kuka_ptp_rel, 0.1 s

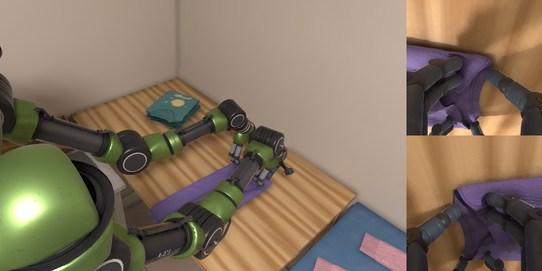R joints -13 42 63 -5 -65 -163, 758 -62 27, 0 10 -99, -100 2 0, 30, tips 0 -24 146, 12 23 147, -12 23 147. L joints -13 44 59 -5 -63 -164, 768 57 26, -1 -10 -99, 100 1 -1, 30, tips 0 24 145, 12 -23 147, -12 -23 147. Torso joints 512. Base. Camera 71 -471 819, 53 57 -63, 76 -65 5

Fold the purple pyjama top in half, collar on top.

R: PTP_REL {A1 0.02, A2 0.00, A3 -0.06, A4 0.01, A5 0.05, A6 -0.02}
R: GRIP(30.2)
L: PTP_REL {A1 -0.01, A2 0.00, A3 -0.07, A4 -0.01, A5 0.06, A6 0.01}
L: GRIP(30.0)
